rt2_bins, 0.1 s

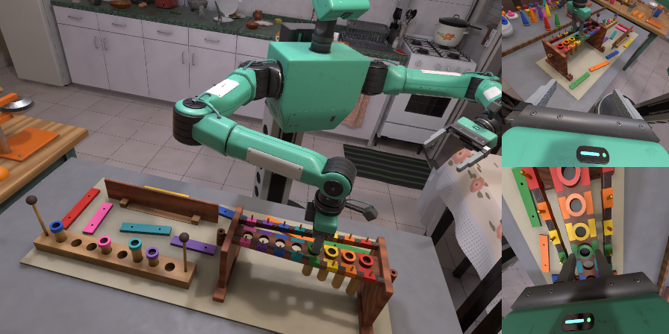R 645 -236 206, 1 1 -100, 87 -49 0, 38. L 544 187 358, 6 -81 -59, -100 -7 0, 110. Base. Camera 1070 -603 811, -75 29 -60, 29 95 10

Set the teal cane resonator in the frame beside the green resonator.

0 126 121 134 128 128 128 167 128 128 128 128 128 128 0 128 128 128
